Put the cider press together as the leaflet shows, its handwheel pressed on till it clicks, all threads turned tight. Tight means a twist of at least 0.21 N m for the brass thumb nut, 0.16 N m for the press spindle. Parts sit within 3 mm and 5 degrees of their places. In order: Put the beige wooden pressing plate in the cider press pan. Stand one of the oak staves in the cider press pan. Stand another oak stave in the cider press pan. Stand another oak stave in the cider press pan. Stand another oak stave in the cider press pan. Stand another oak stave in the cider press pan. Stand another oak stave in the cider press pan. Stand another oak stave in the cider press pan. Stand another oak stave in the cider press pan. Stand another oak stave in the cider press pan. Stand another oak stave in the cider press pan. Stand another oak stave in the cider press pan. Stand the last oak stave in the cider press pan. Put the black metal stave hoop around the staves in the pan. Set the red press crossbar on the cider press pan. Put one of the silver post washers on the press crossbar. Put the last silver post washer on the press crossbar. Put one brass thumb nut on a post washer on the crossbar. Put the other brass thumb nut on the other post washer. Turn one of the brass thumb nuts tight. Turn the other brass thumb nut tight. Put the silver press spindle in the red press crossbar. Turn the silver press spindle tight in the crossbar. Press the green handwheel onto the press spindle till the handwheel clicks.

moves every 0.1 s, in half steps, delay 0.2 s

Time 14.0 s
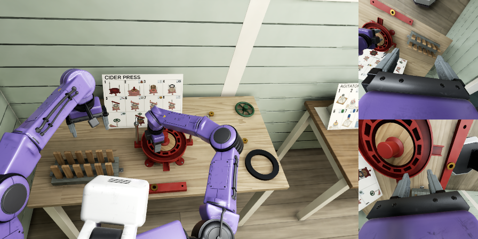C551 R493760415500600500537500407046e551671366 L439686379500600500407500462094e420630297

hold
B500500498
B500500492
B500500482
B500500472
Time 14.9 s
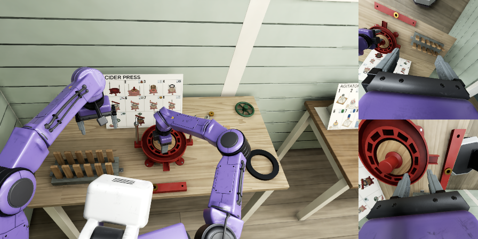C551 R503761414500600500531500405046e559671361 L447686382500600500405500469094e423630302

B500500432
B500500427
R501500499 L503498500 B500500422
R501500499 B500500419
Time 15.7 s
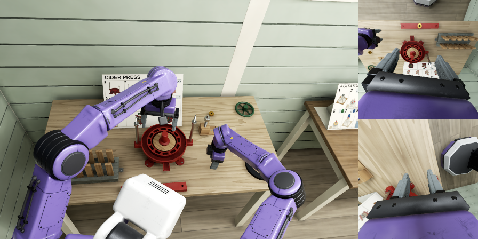C551 R564761395500600500491500400046e594671325 L500686388500600500400500509094e447630323

B500500416
L499500499 B500500418
B500500422
B500500427
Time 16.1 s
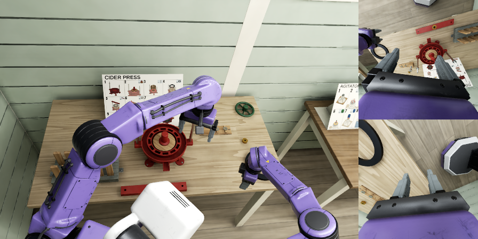C551 R596761372500600500467500406046e608671296 L532686381500600500405500533094e464630331

B500500433
B500500440
B500500447
L496500501 B500500456
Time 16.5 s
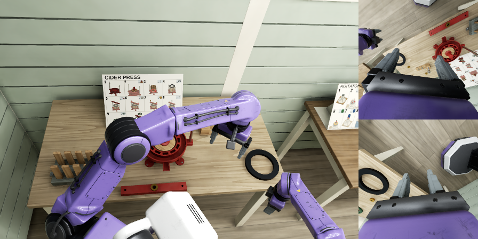C551 R618761346500600500448500415046e613671270 L558686368500600500415500552094e481630334

B500500464
R497498503 B500500473
L497500503 B500500482
R497500506 L497498503
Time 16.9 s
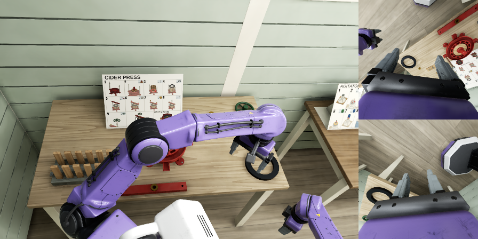C551 R629761328500600500437500422046e614671253 L572686358500600500422500563094e491630334

R498500504 B505500499
B513500501
L501502504 B524500500
B534500500
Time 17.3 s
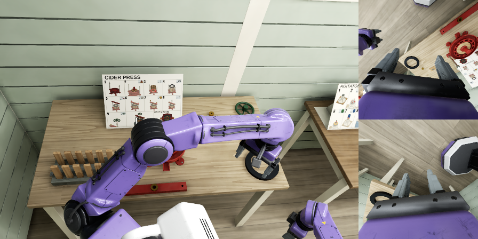C551 R631760324500600500434500424046e614671249 L575686355500600500424500565094e493630335

B544500500
L505504506 B553500500
B560500500
B565500500
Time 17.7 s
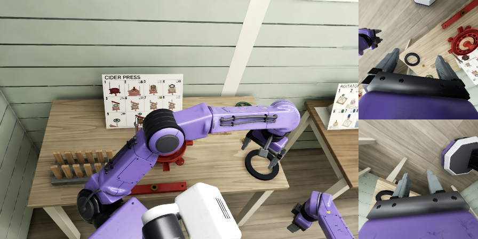C551 R639760334500600500434500424046e623671259 L583686365500600500424500565094e502630344

B568500500
B571500500
B571500500
B570500500
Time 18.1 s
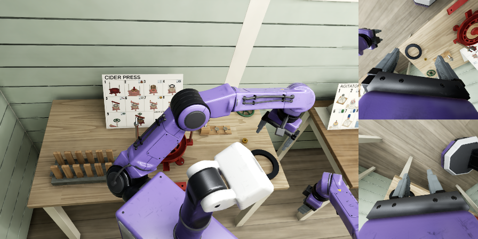C551 R656760354500600500434500424046e640671279 L600686385500600500424500565094e519630364

B567500500
B562500500
B555500500
B548500500
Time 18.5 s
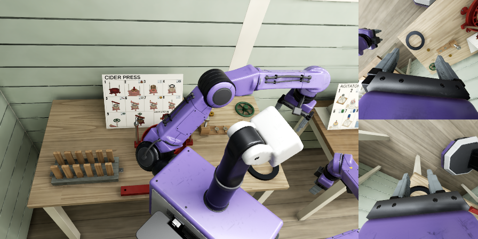C551 R676761376500600500434500424046e658671301 L619686407500600500424500565094e538630386

B539500500
B529500500
B519500500
hold
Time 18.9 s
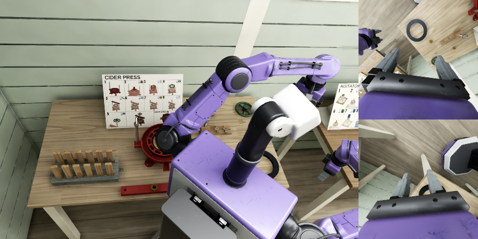C551 R689761391500600500434500424046e672671316 L633687423500600500424500565094e551630401

B501500504
B499500512
B500500522
R498500504 L498500504 B500500531
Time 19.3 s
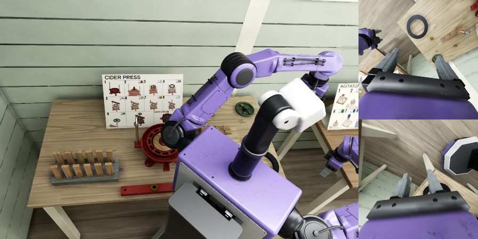C551 R692761395500600500435500424046e675671320 L636686427500600500424500565094e554630405

L500502508 B500500539
B500500548
B500500555
R497498500 L496498498 B500500562
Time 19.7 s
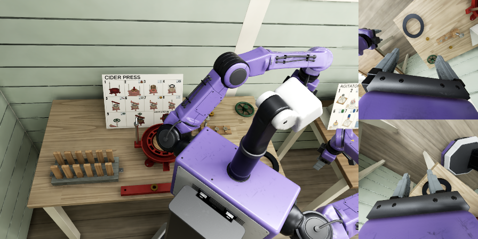C551 R686761406500600500441500419046e675671330 L627686433500600500419500559094e548630405

B500500568
R497500503 B500500574
L497500503 B500500578
R497500500500498500500 B500500582
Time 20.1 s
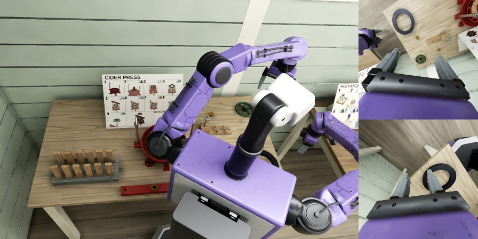C551 R670760429500600500456500410046e672671352 L607686445500600500410500544094e534630404

R497498500 B500500585
B500500586
L499500499 B500500587
B500500587
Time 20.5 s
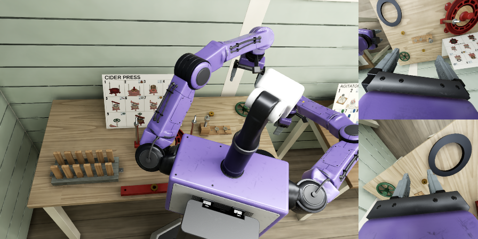C551 R643761455500600500478500402046e663671381 L578686456500600500403500522094e517630399

B500500586
B500500584
B500500581
B500500577
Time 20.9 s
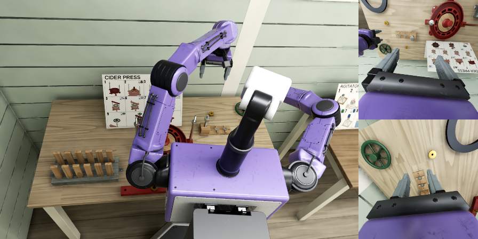C551 R608761474500600500503500400046e646671407 L546686459500600500400500498094e500630389

B500500572
B500500566
R503500500 B500500559
B500500552
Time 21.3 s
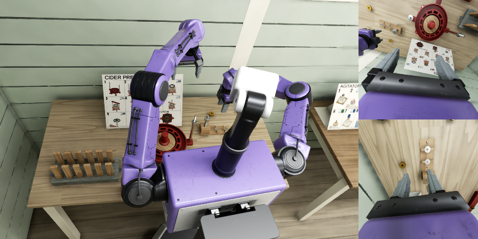C551 R574760484500600500525500403046e626671427 L516686455500600500403500475094e487629377

L503500500 B500500544
B500500536
R504500499 B500500527
R504500499500502500500 B500500518
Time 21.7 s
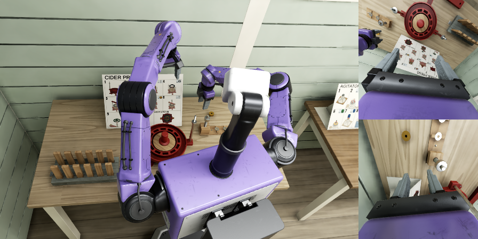C551 R550760486500600500540500408046e610671438 L497686449500600500408500461094e480629367

L503498500 B500500509
L504498502
R503500500
hold
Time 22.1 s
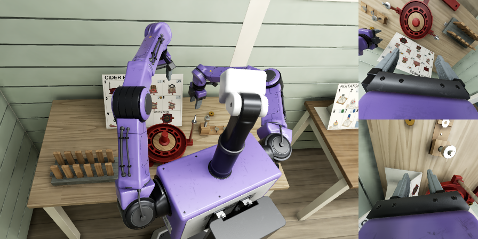C551 R541761486500600500545500410046e604671441 L490686446500600500410500455094e478630363

hold
hold
L490510493500508500460
L481524485500518500460
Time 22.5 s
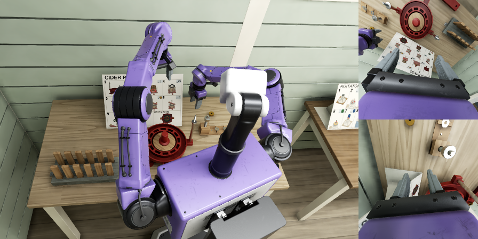C551 R541761486500600500544500410046e604671441 L490686446500600500410500455094e479630363

L467540476500532500460
L456552467500540500476
L449558462500546500500
L447562459500548500500
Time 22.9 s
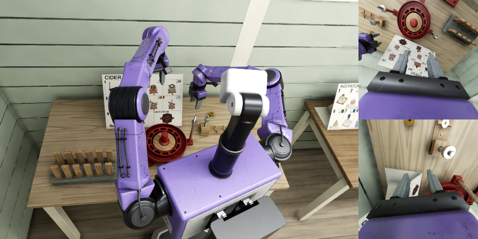C551 R542761486500600500544500410046e604671441 L487690444500600500406500465036e476629361

L447564459500550500500
L448564458500550500500
L449564460500550500500
L447564459500550500500
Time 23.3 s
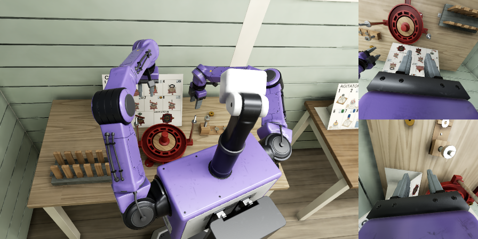C551 R541761486500600500544500410046e604671441 L479700438500600500400500491034e468627357

L447564459500550500500e434516479
L447564459500550500500e433520477
L447564459500550500500e434524479
L448564461500550500500e437526479
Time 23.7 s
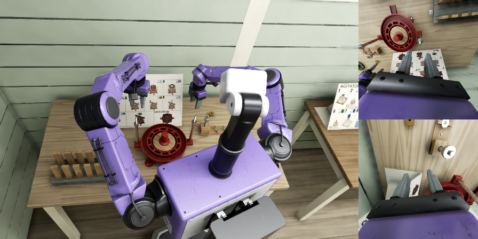C551 R541761486500600500544500410046e604671441 L471710431500600500402500519034e458629353

L448564461500550500500e440528479
L448564461500550500500e442530478
L448566461499550501500e443532479
L451566461500550500500
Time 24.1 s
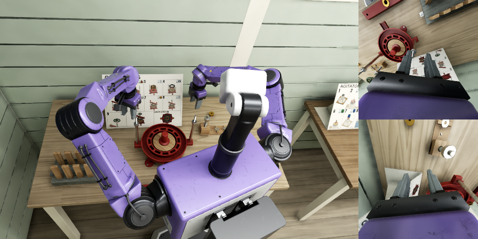C551 R541761486500600500544500410046e604671441 L462721425501600500411500545034e447633349

L451568461500550500500
L452568463500550500500
L452570463501550501500
L455572465501548501500
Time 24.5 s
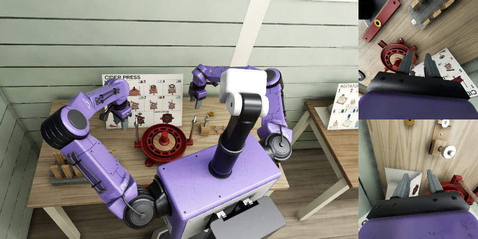C551 R541761486500600500544500410046e604671441 L454731419501600500427501568034e438638346

L456574467500548500500
L457574468500548500500e457550483
L460578469500550500500e460554486
L463580472500550500500e462554488
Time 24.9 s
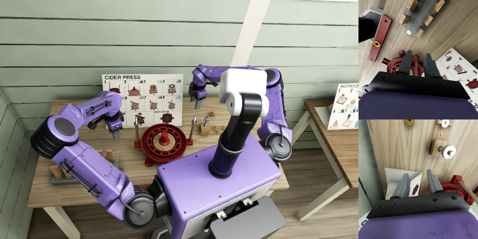C551 R541761486500600500544500410046e604671441 L447743413500600500448500585034e431645343

L470582476501550501500e469554496
L475582482501546501500e476552503
L486580488501536501500e484548512
L492574494500526500500e491542519
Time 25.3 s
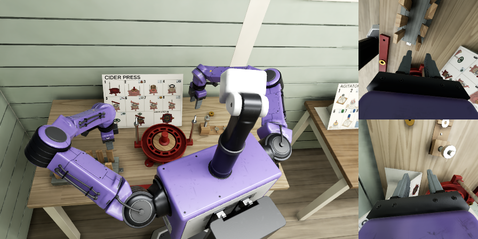C551 R541760486500600500544500410046e604671441 L441756409501600500473500596034e425653341

L497564497e495536521
L499554499
L500538500
hold
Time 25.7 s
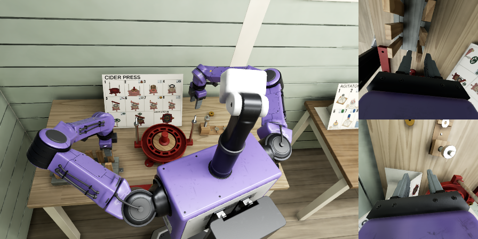C551 R541761486500600500544500410046e604671441 L440767408501600500487501599034e423660344

L500506500501500501500
hold
hold
hold
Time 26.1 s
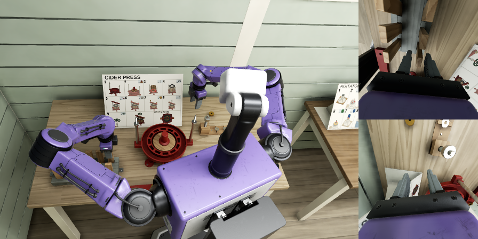C551 R541761486500600500544500410046e604671441 L440771408500600500488500599034e422663345

L499500501
L500500503
hold
hold
hold
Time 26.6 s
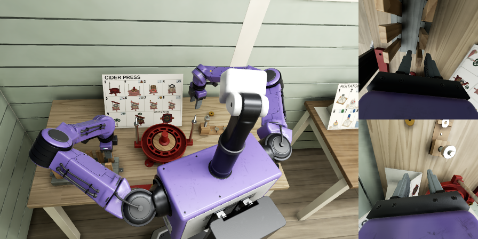C551 R541761486500600500544500410046e604671441 L440771408500600500488500599034e423663345

L500500500500500500466
hold
hold
hold
L500484500
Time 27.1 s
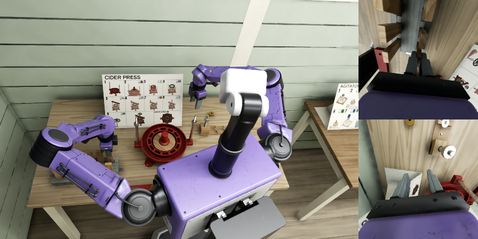C551 R541761486500600500544500410046e604671441 L440771408500600500488500599011e423663346

L500458500
L511428498
L533408494e507454472
L566408489
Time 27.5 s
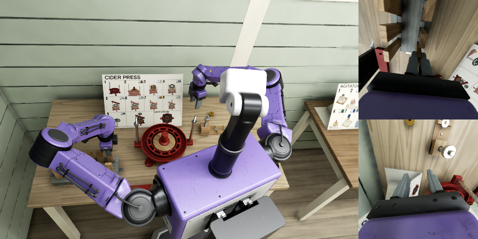C551 R541761486500600500544500410046e604671441 L440769408500600500488500599011e423662345

L600422484
L618444484497492500500
L624464484497480500500
L615478487499468499500e549456539
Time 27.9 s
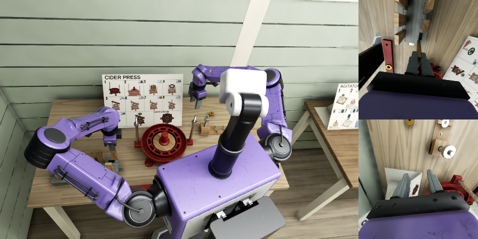C551 R541761486500600500544500410046e604671441 L447755407500600501487499599011e425653341

L604486489500458500500e551460538
L594490493501452499500
L588492498500448500500
L586490505500448500500
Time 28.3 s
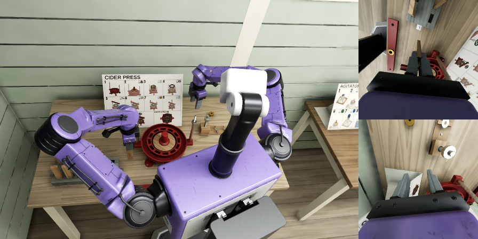C551 R541761486500600500544500410046e604671441 L466750405500600500474500596011e432645347

L584490512499448499500
L583490519499450499500
L581490526501448499500
L578490532501448499500e570486541
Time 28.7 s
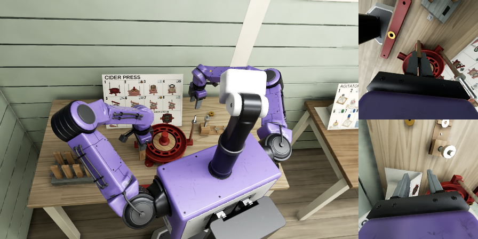C551 R541761486500600500544500410046e604671441 L480749406499600500447500585011e443639354

L576490536501448499500e569490540
L575490543501450499500e566496540
L570490550500450500500
L567490555500450500500
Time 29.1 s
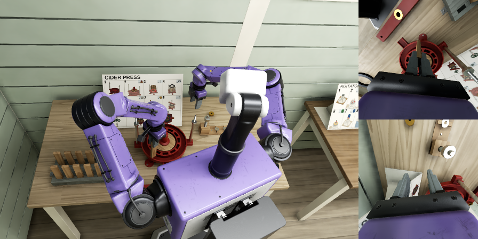C551 R541761486500600500544500410046e604671441 L493747410500600500425500567011e455637361

L564490558500448500500
L563492559501448499500
L561492561501448499500
L558494561501448499500
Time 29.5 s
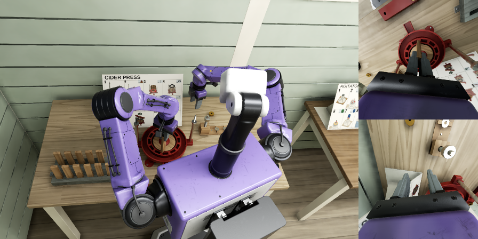C551 R541761486500600500544500410046e604671441 L503746419499600499410500543011e466637367

L558494561501448499500
L558500561501450499500e554534532
L557508559501450499500e538546536
L547518549500458500500e520554536
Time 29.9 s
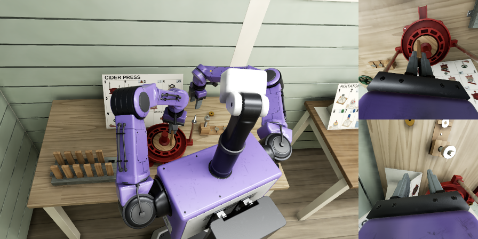C551 R541761486500600500544500410046e604671441 L513745428500600499401500515011e477639372

L531530534500470500500e506552533
L516530518500482500500e495542524
L507522507
hold
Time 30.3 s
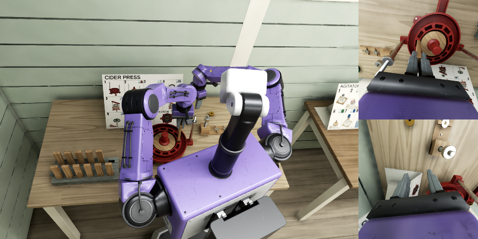C551 R541761486500600500544500410046e604671441 L521747437500600499400500491011e482647378

hold
hold
L500504500
L499512501e491512505
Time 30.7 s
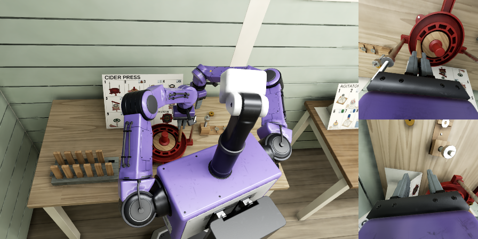C551 R541761486500600500544500410046e604671441 L522750438500600499401500487011e481650380

L499522501e485522511
L499532501e487528512
L500538500e494526511
L500538500e500522508
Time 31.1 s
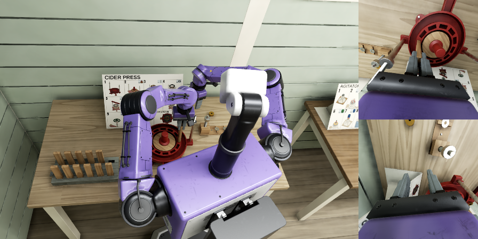C551 R541761486500600500544500410046e604671441 L522752438500600499401500487011e480652380

L501528499e503514506
Le500508503
hold
hold
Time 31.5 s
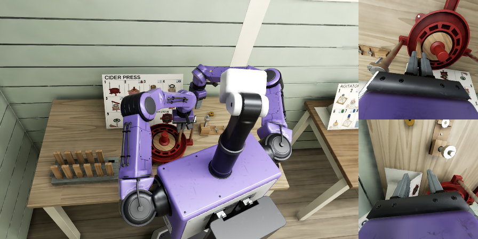C551 R541761486500600500544500410046e604671441 L522757438500600499401500487011e480656382

L500502500
L500502500500500500500
L500502500500500500517
hold
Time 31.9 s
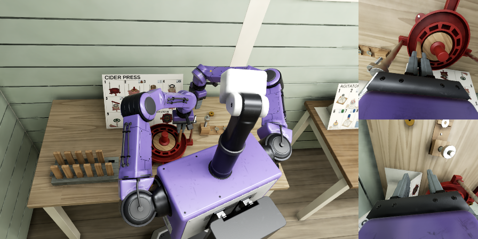C551 R541761486500600500544500410046e604671441 L522758438500600500401500487011e480656382

hold
hold
L499484499
L499460499
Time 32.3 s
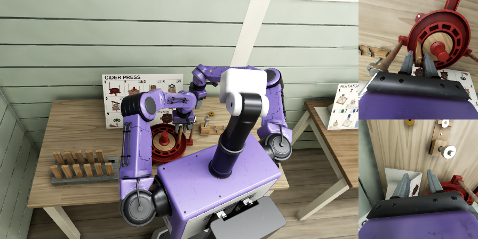C551 R541761486500600500544500410046e604671441 L522758438500600500401500487028e480656382

L489438494500508500506
L472428485500520500500
L452438471500532500500
L430460459500542500500e421464464
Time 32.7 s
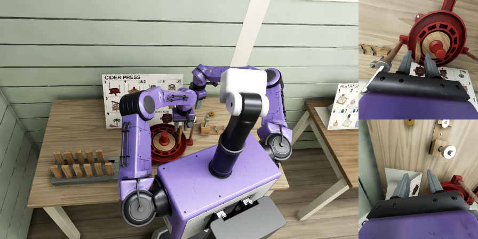C551 R541761486500600500544500410046e604671441 L521752438500600500401500489034e479653381

L416482450500548500500
L407498446500550500500
L405506444500552500500
L405512444499552501500e407498455
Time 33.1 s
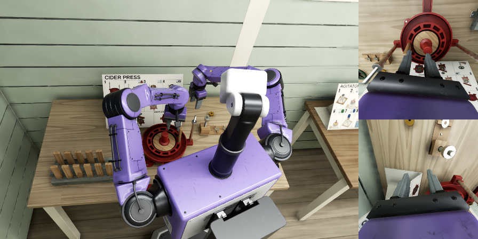C551 R541761486500600500544500410046e604671441 L510745431500600500401500511034e468647375

L406516442499552501500
L405518444499552501500
L405520444499552501500
L406520445500550500500e413518441
